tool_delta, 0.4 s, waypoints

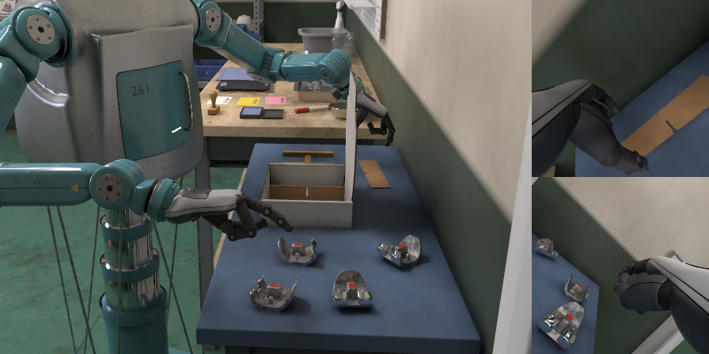R -23 411 804, 56 82 -9, 81 -57 -13, 0, tips 33 78 95, 29 110 121, 5 40 64. L 272 450 1487, -1 100 1, -100 -1 0, 51, tips 16 0 124, 16 -87 122, 6 -43 74. Base. Camera 1400, 0 34 94, 100 1 0

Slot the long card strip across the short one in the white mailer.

R500500500500500500501t500500501i500499500m500500500 L500499527500500499482t500486491i499508491m500501499 B500500500
